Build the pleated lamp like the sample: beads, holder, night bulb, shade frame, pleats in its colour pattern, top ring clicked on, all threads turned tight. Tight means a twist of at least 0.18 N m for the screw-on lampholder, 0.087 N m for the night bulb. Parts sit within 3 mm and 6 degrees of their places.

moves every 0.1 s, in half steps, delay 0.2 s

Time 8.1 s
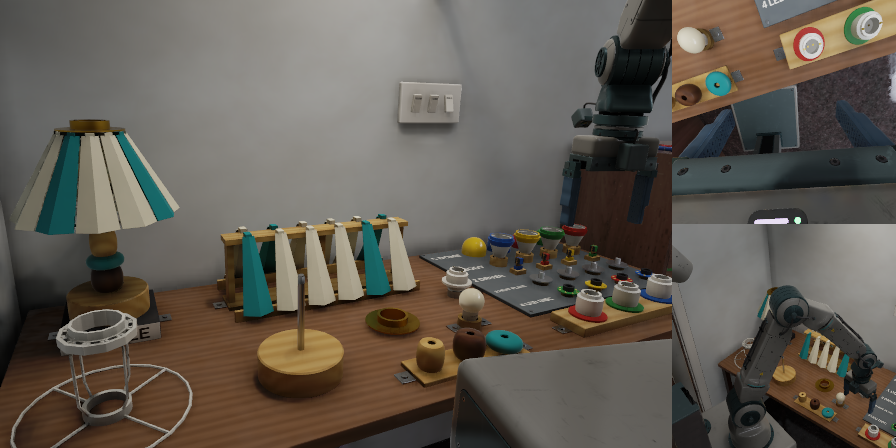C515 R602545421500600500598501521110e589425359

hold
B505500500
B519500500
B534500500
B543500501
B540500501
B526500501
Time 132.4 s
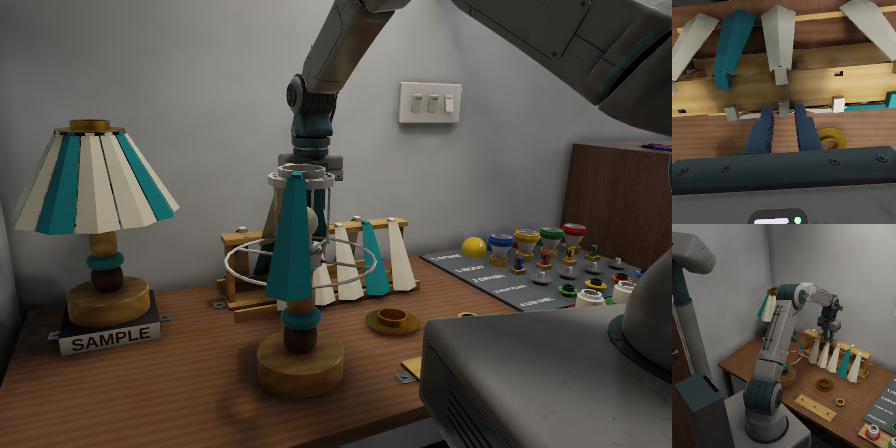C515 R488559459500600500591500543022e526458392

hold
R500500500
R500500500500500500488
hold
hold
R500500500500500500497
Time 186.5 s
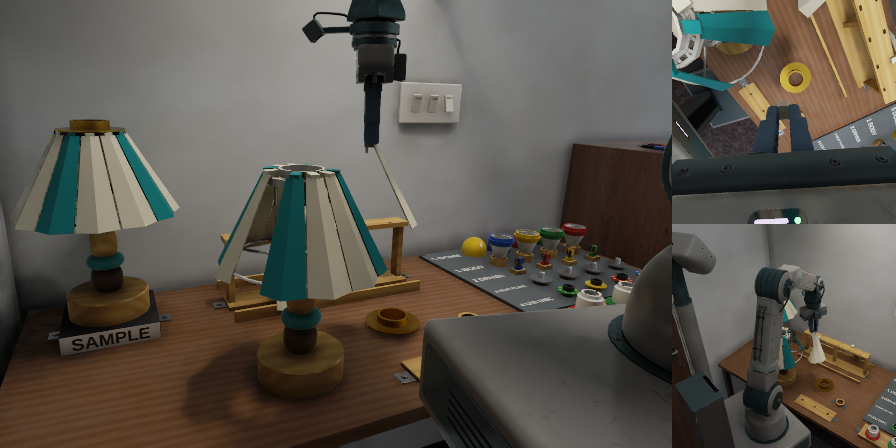C515 R511515417501600501492499600011e563419357

R463496424498458501500
R462516439500468500500
R462528454500478500500
R467532472499488498500
R478524486
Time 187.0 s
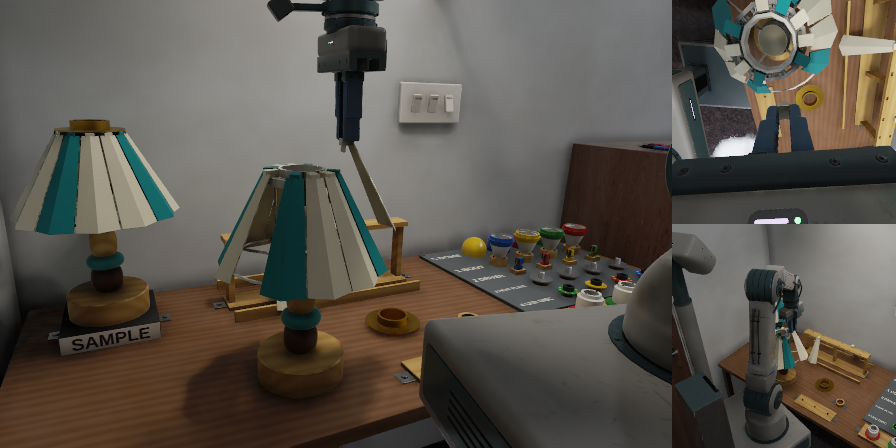C515 R502515399502600501460500591011e564418351

R491512494
hold
hold
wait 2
R500500500
R500502500
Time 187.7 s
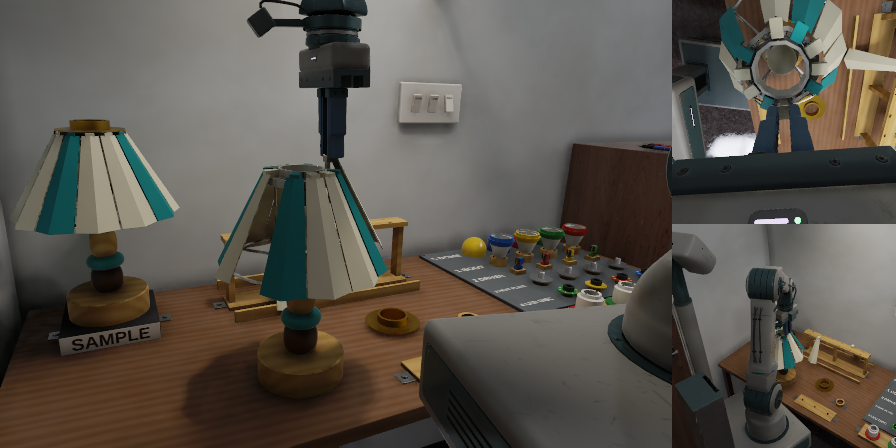C515 R499519397502600500458501591011e561419353

R500508500
R500510500
R500512500
R500510500
R500510500
R500506500
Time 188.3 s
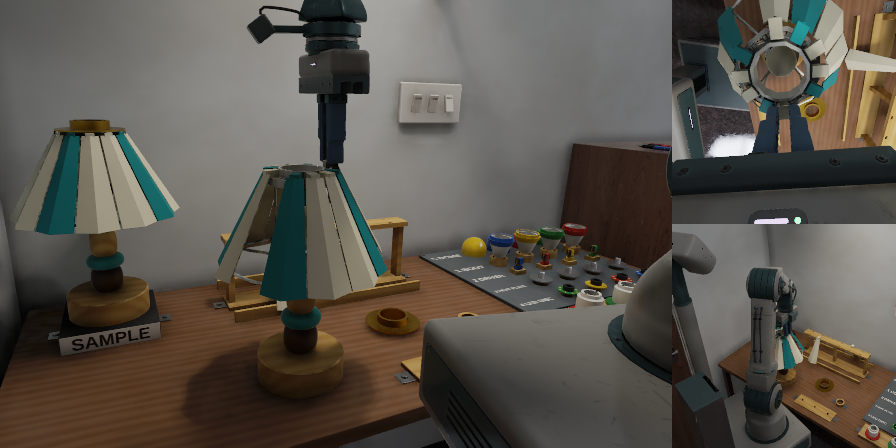C515 R499521397502600500458501591011e561419353

hold
R500500500
hold
hold
R500500500500500500507
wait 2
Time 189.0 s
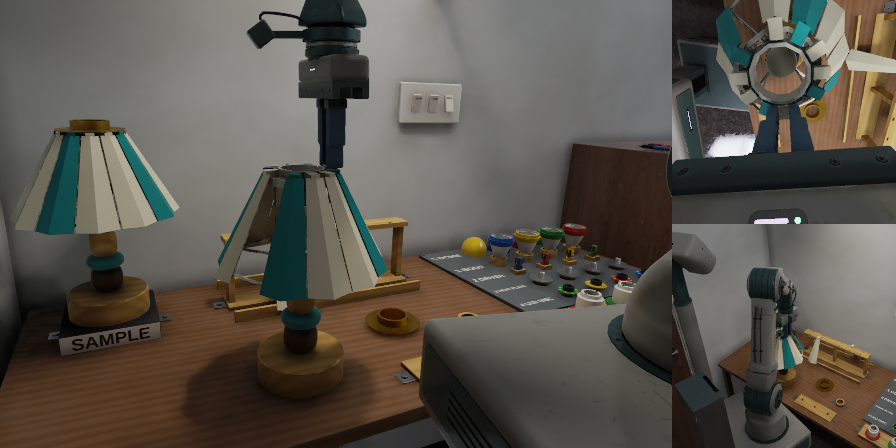C515 R499522397502600500458501591018e560419354

hold
R500492500
R500478500
R501462504501502502504
R503454515501508502500
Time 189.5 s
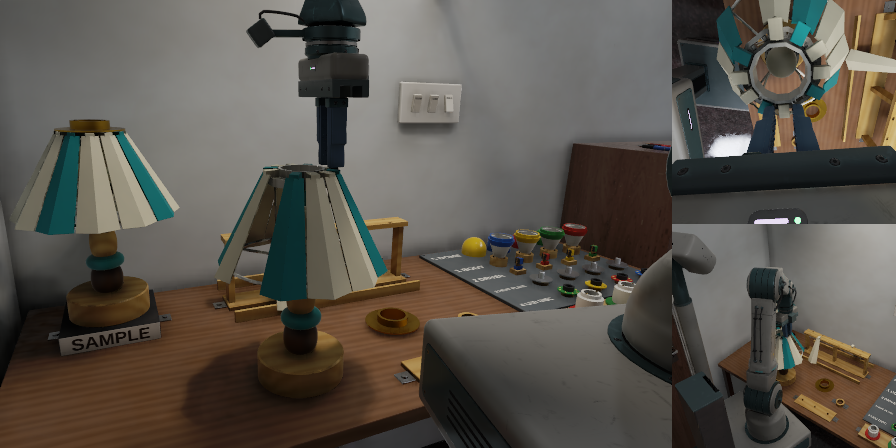C515 R498520397502600500458501591018e561419353

R506458530500516500500
R507474550500526500500
R513494573500536500500
R516506595500548500500e473516539
R519516610500554500500
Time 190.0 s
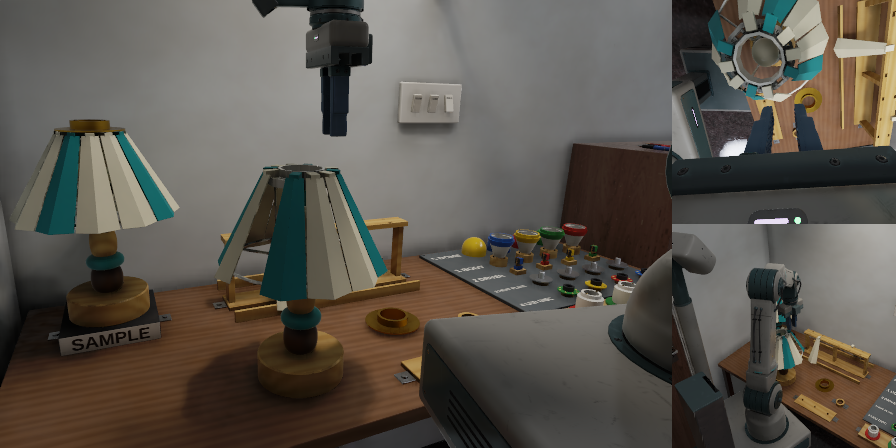C515 R500512406501600501474500597022e561419355

R518522613501556502500
R518528613501556502500
R519530610501556502500
R518538609503556501500
R516544607503556501500
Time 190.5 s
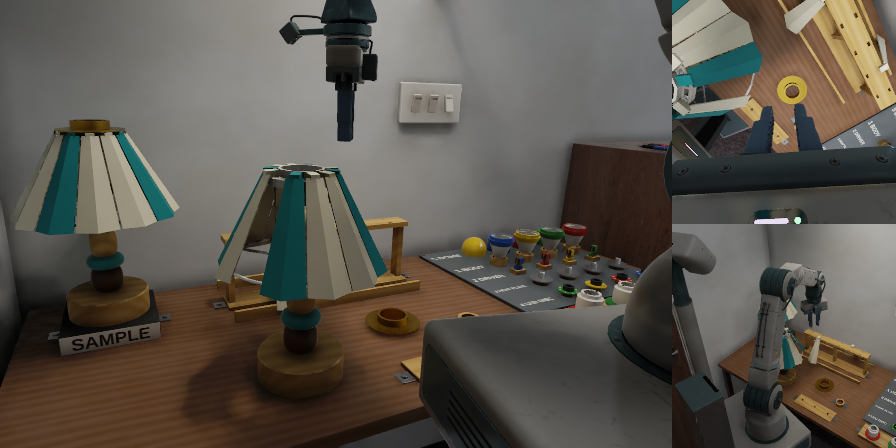C515 R504518434501600500522500598022e553426370

R517550604501554502500
R516554603501554502500
R516560600501554502500
R516564595503554501500
R515566591502552499500
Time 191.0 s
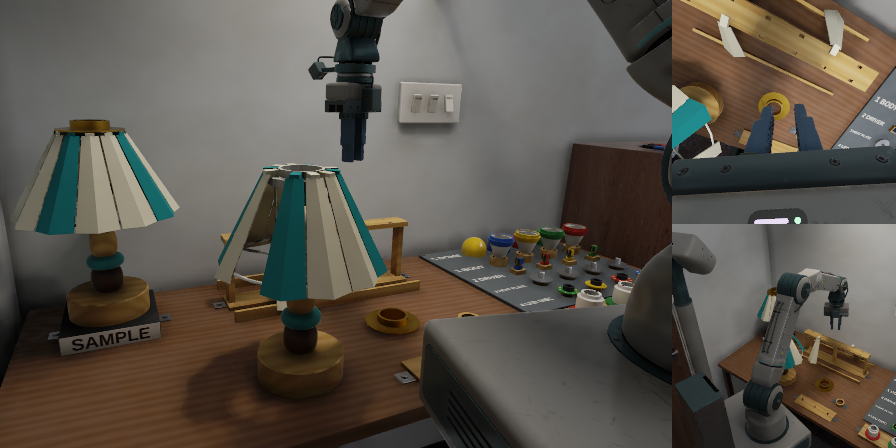C515 R508532463500600500568500573022e546440388

R514568582500548500500
R510570565501540502500
R507572546501530502500
R503564527503520501500
R501548512
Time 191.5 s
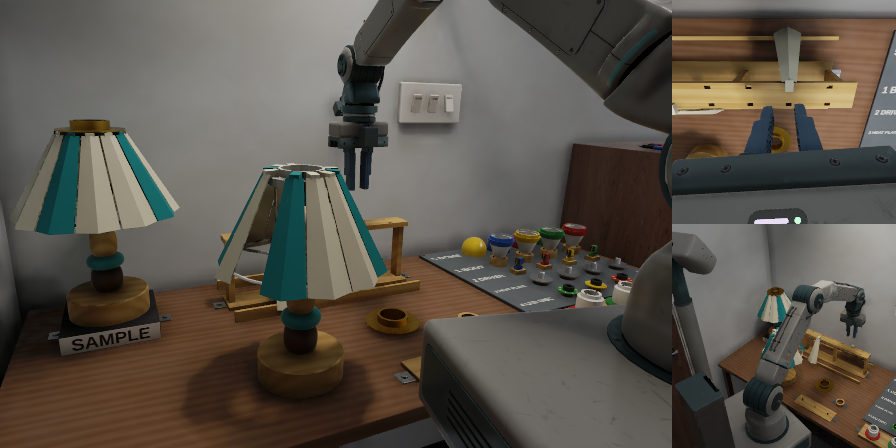C515 R511548479500600500589500546022e541458403

R501528504
hold
hold
hold
hold
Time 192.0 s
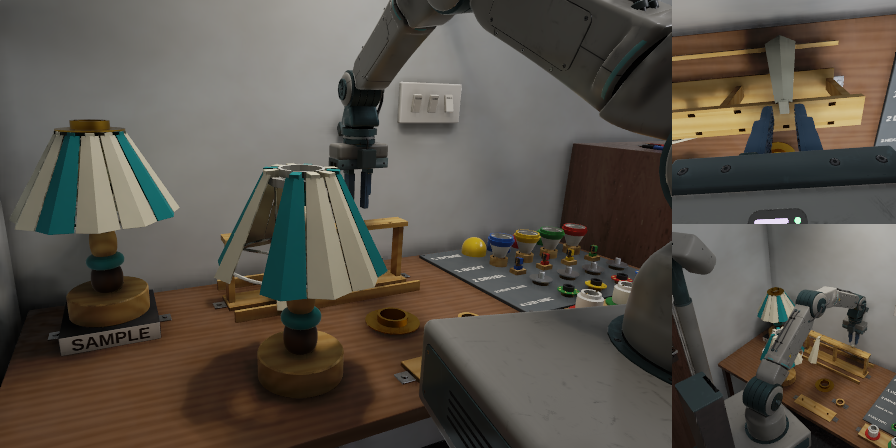C515 R511555481500600500590500543022e540461405

R501512497
R501524497
R501528497498500501500
R500520500
R501512502
hold
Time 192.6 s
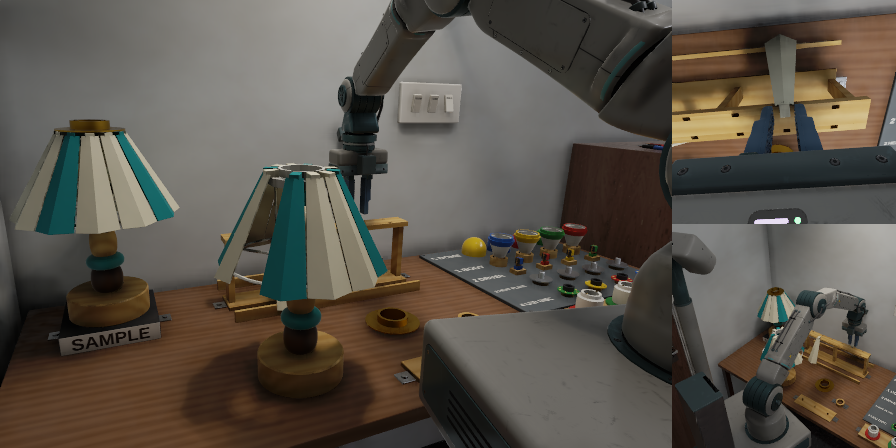C515 R511559480500600500590500543022e540463406

R500500500
R502498499500502500488
hold
R500500500
R500500500500500500497
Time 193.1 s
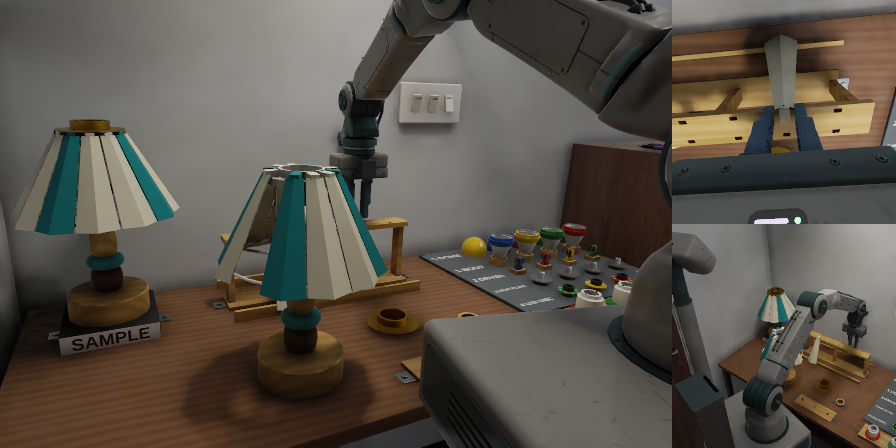C515 R511560480500600500591500542011e540463406

R500498500
R500484500
R499466498
R496434493500504500500
R491410487500510500500
R484392480500516500500e495452460
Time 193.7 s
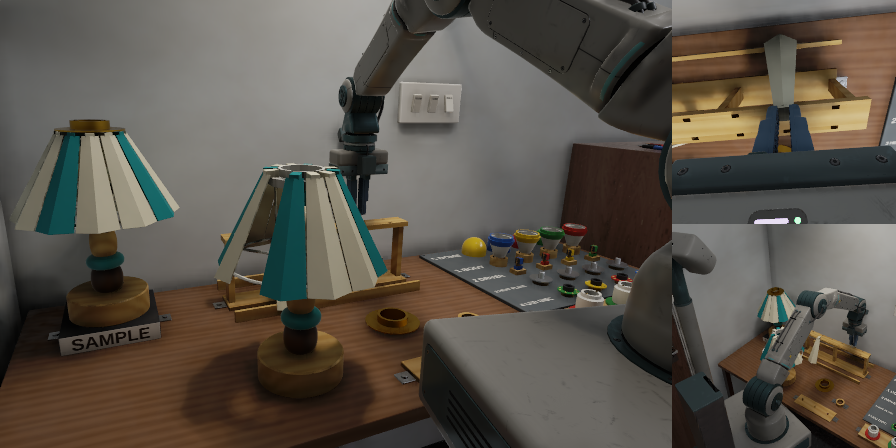C515 R511556480500600500591500542011e541460405

R481392472500520500500
R477394462500526500500
R478400450500530500500
R480412434500534500500
R481426419500536500500
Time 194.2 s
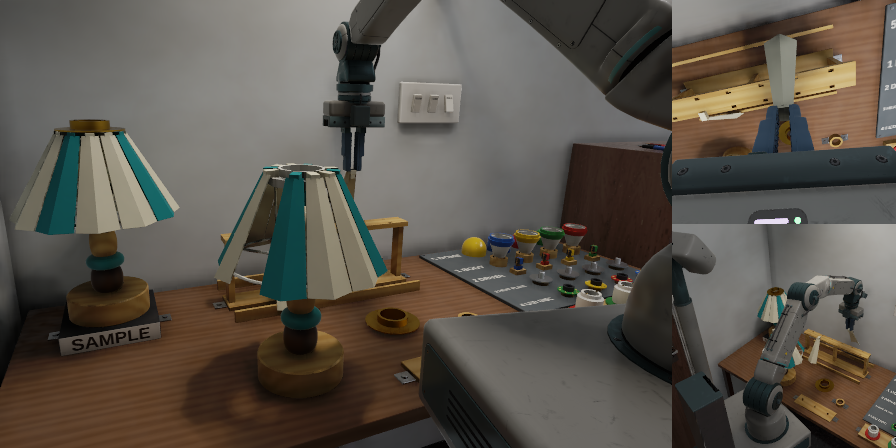C515 R507530473500600500597500526011e540447393

R486444404500538500500
R489458394500540500500
R490470389500540500500
R489478387500540500500
R489486387500540500500
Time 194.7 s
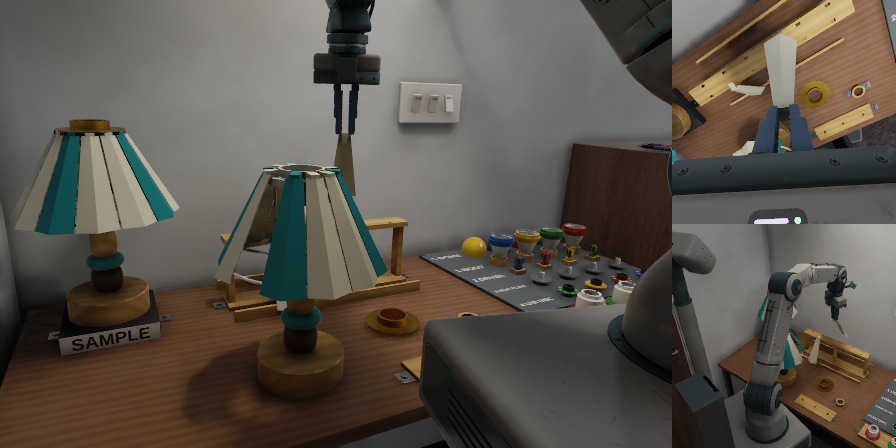C515 R503514451500600501600500493011e543432373

R489490387500540500500
R486496386500540500500
R486500386499538498500
R487504398499534498500
R488508414500528500500
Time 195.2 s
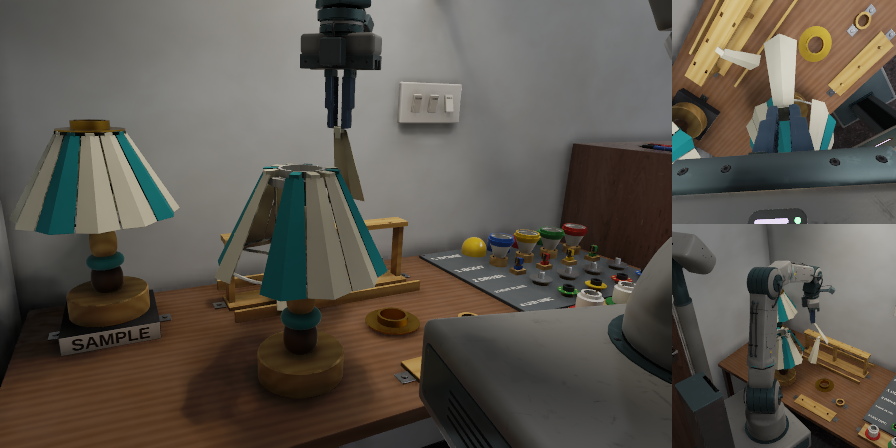C515 R500512422500600502591500460011e550422354

R485520431500520500500
R482532445500512500500
R483532463500506500500
R487524477
R495512489
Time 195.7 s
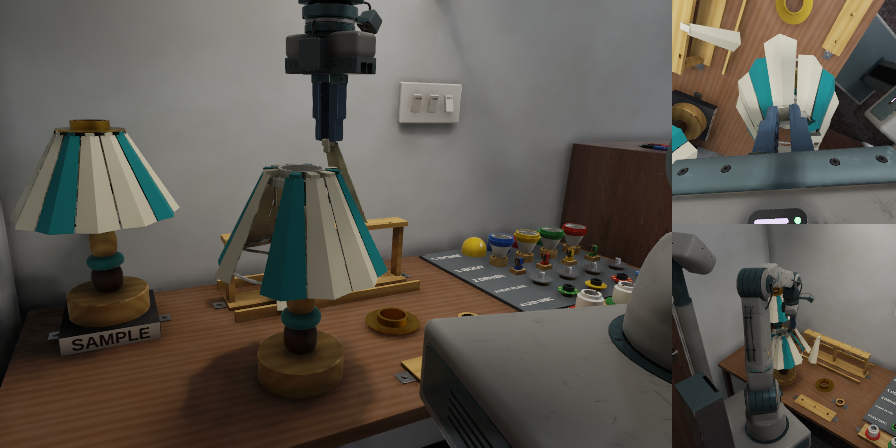C515 R496516403501600502582500443011e553420347

hold
hold
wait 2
R498500501
R498504501
R499510498500502500500
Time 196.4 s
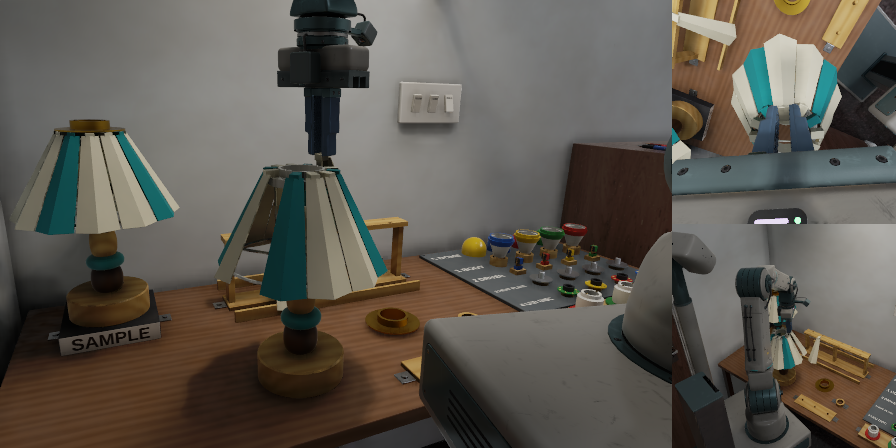C515 R495519401501600502582500443011e553420347

R501512497
R499510498
R500508500
R500508500
R500506500
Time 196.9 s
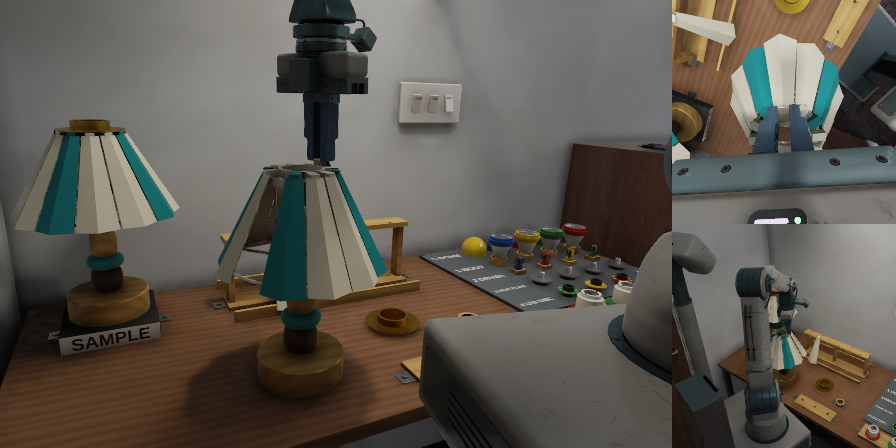C515 R495521401501600502581500442011e551420348

hold
hold
hold
hold
hold
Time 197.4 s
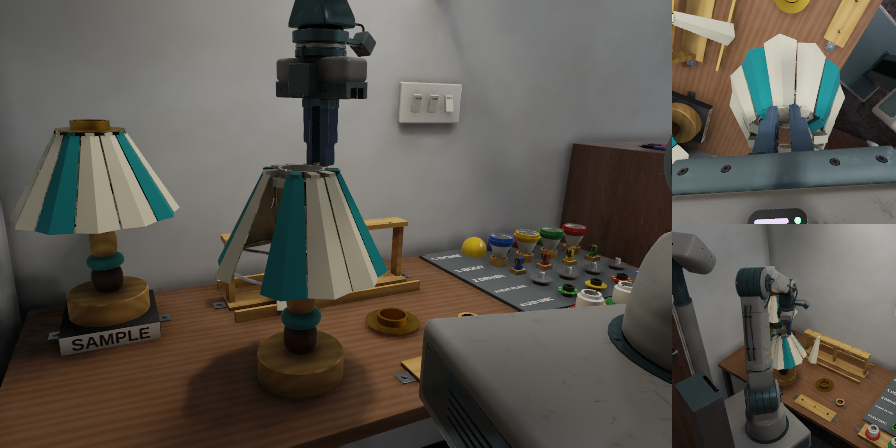C515 R495522401501600502581500442011e551421348

hold
hold
hold
R502500499500500500507
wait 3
R500492500
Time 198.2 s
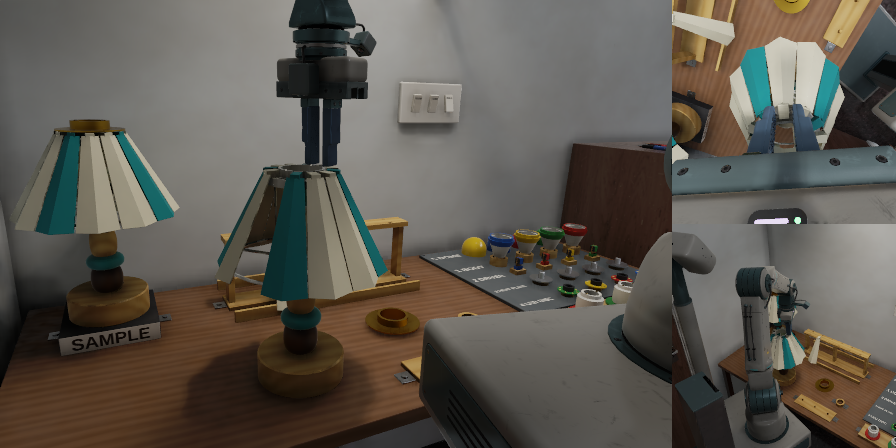C515 R495522401501600502581500442018e551420348

R501478502
R499464506498498501504
R496456512498494501500
R491462526500486500500
R481476547500476500500
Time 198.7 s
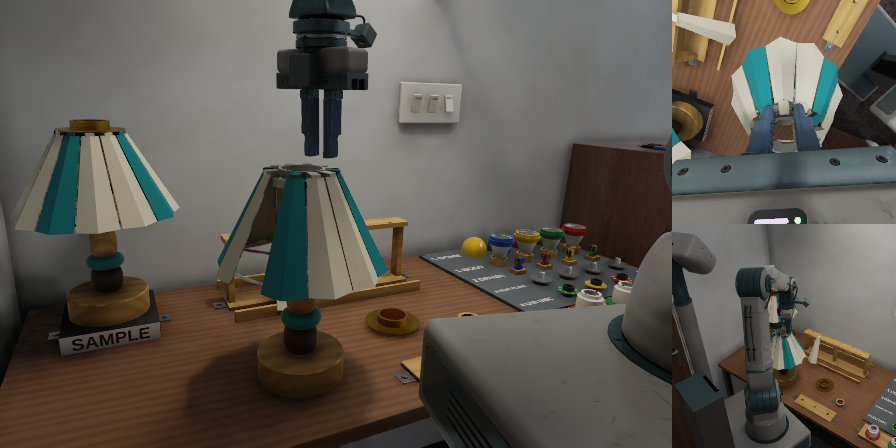C515 R495516402501600501582500443022e553420348

R474498566499466498500
R468520582499456498500e437534547
R465540588500450500500e434542556
R465554591500448500500e436548567
R468562592500448500500e444554574
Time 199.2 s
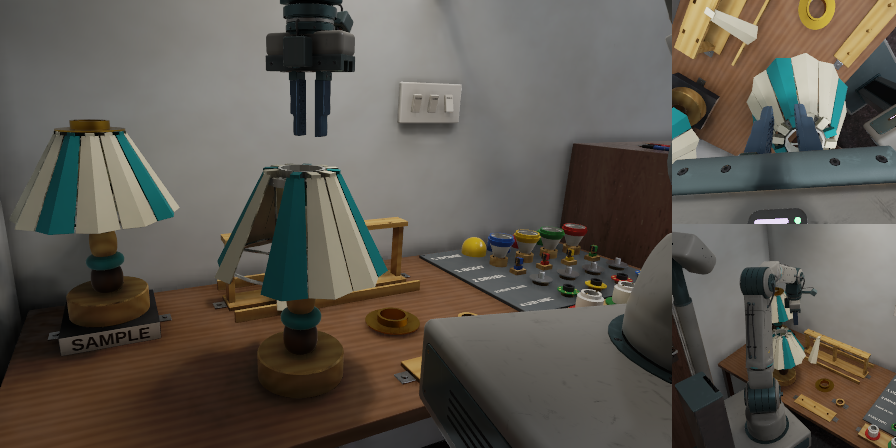C515 R488516418501600501596499472022e542426357

R468568589498450501500
R466572586498450501500
R468574584501450502500
R470574578501452502500
R475570567501458502500
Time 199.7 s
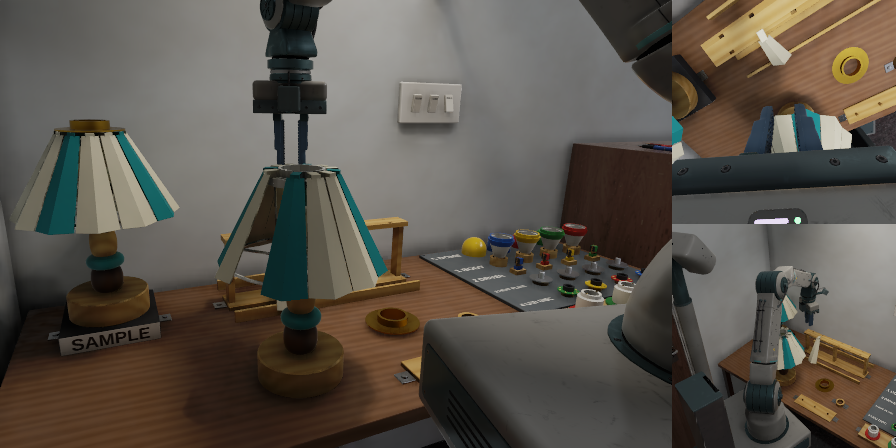C515 R480532438501600499599499511022e530442376

R480568552500466500500
R485570534501474502500
R492564520501484502500
R496548508
R501528504
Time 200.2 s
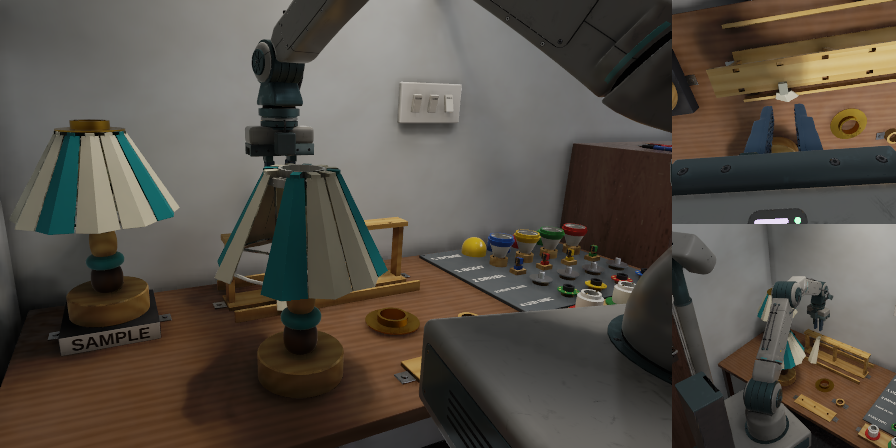C515 R475550452500600499591500541022e525456389

R500512500
hold
hold
hold
R503512501500498500500
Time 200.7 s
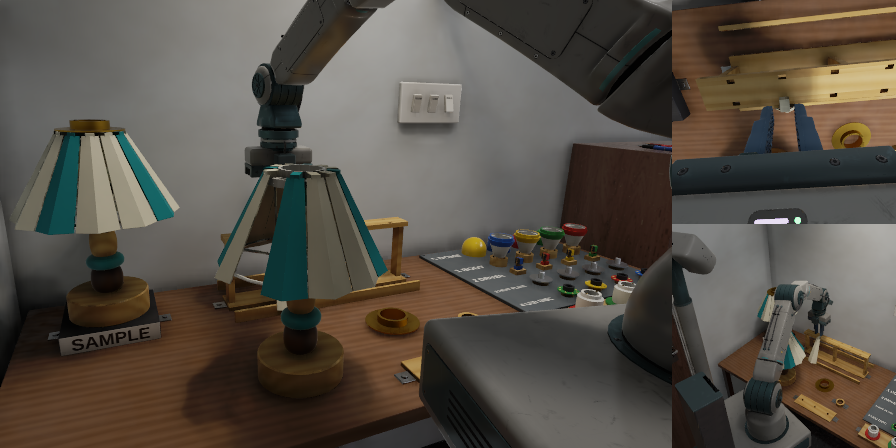C515 R475555452500600500591501542022e524458390

R503522501
R502528499
R499520498
R502512499
hold
hold
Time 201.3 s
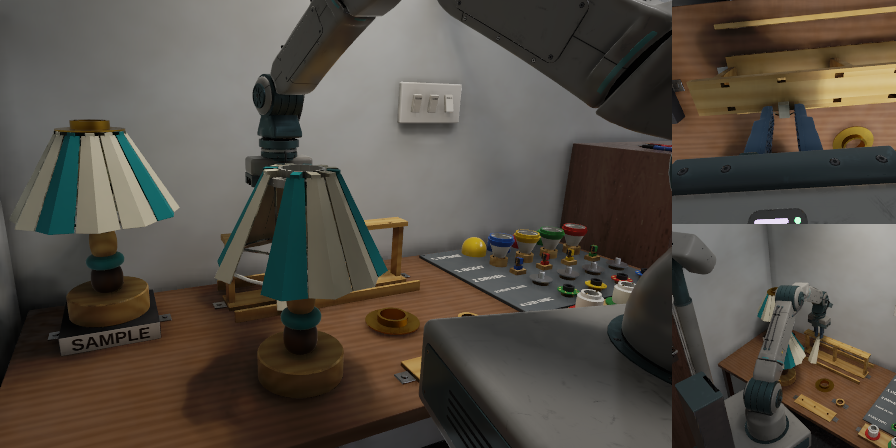C515 R475560452500600500590500543022e523460391

hold
R499500498500500500488
hold
R500500500500500500497
hold
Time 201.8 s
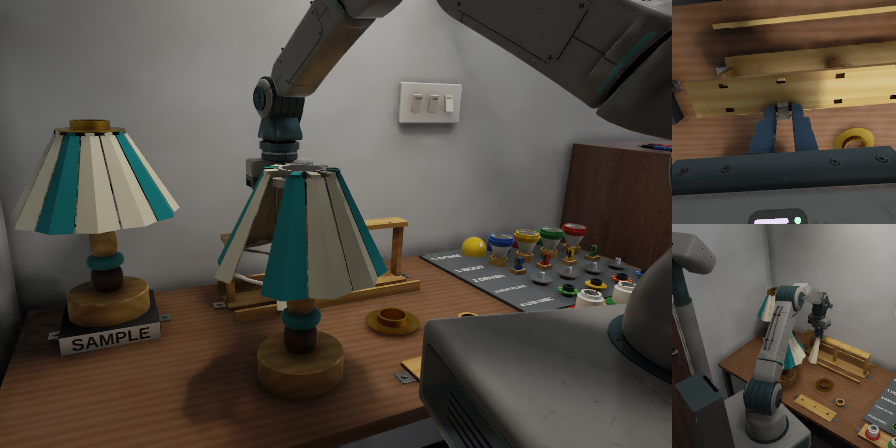C515 R475560452500600500590501543011e523460391

R500490500
R500476500
R496450498500504500500
R489426491500510500500
R478408481500518500500
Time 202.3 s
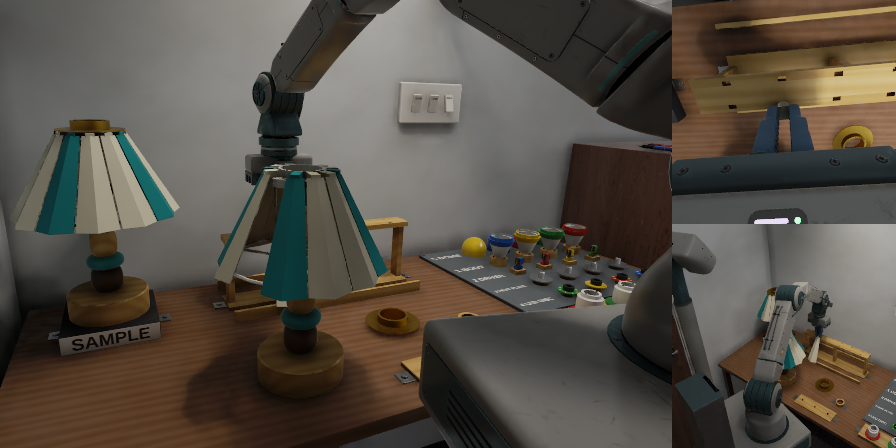C515 R474554452500600500591501541011e524458390

R468400471500526500500
R461400464500532500500
R458400456500536500500
R459406446500538500500
R461412435498540501500
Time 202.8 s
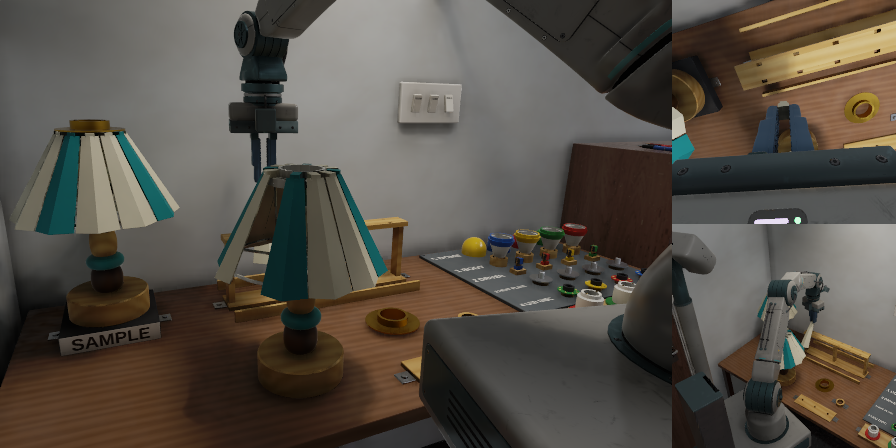C515 R467531445500600500598500520011e524450381

R466420424498540501500
R473430412497540499500
R485442402499538498500
R495452395500538500500
R510464392498536501500
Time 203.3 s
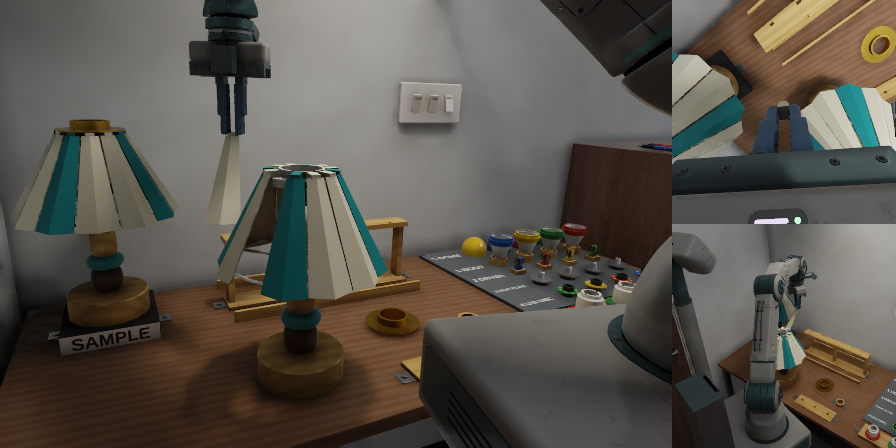C515 R459512425500600499599500486011e524441367

R524476392498534501500e541446424
R537488393497532499500
R548496393499530498500
R558510401499528498500
R567524414498526501500
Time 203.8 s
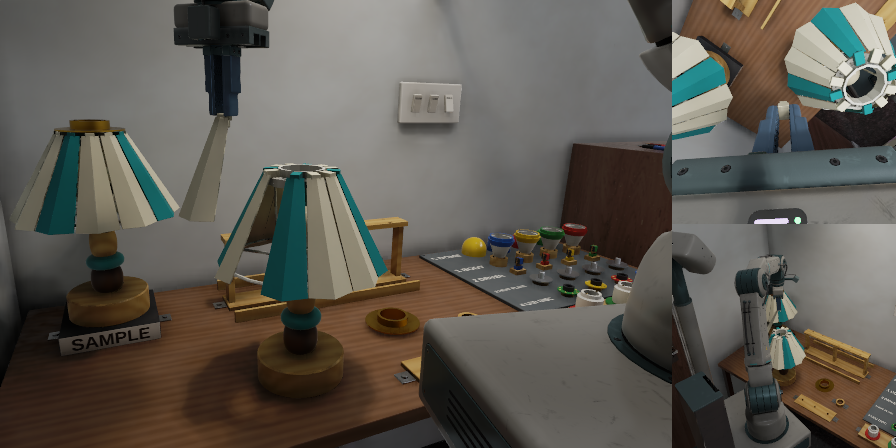C515 R467507395500600499590500456011e536427349

R569538434498522501500
R565546461499516498500
R550544485499510498500
R531534499
R515520504
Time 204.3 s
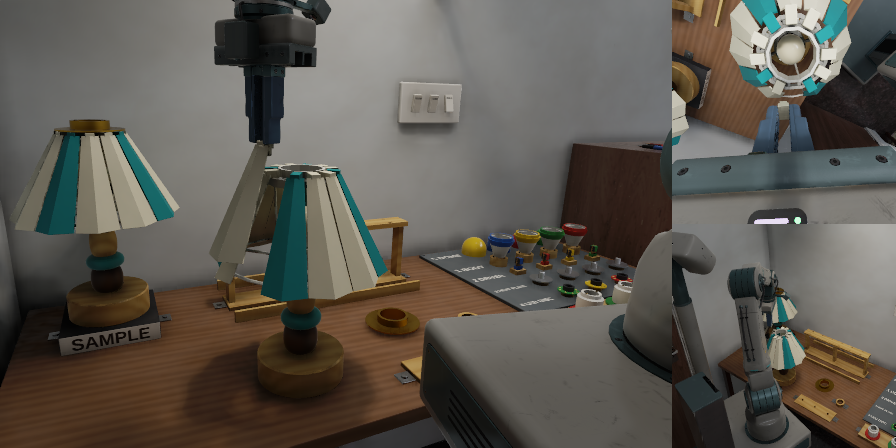C515 R482517384499600498582500442011e549420342

R505508504
hold
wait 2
R501502502
R501508502
R501510502
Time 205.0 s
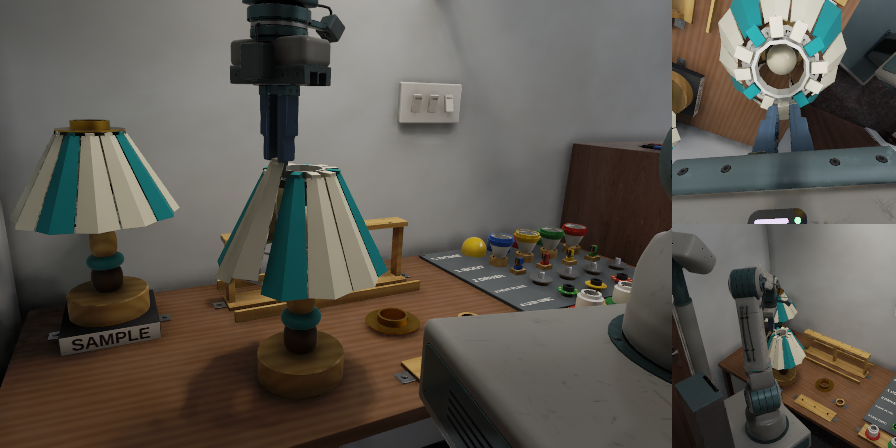C515 R483519384499600498582500442011e550420343

R500512500
R500510500
R500510500
R500506500
R500504500
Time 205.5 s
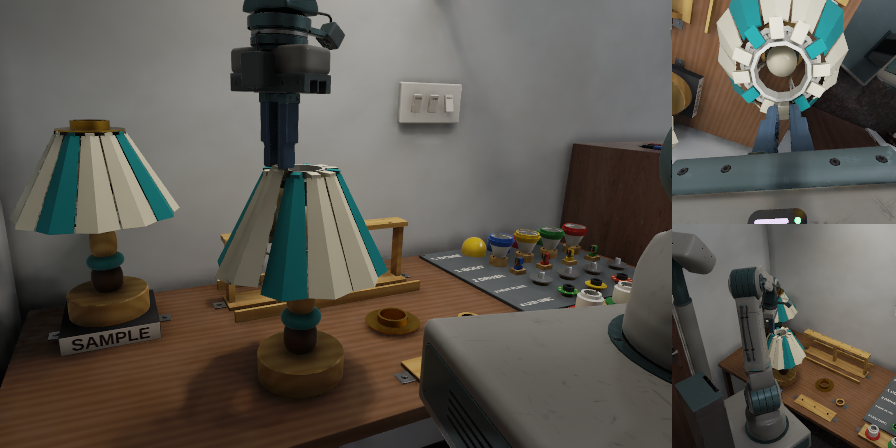C515 R483521384499600498582500443011e548421343

hold
hold
hold
R500500500500500500507
hold
hold
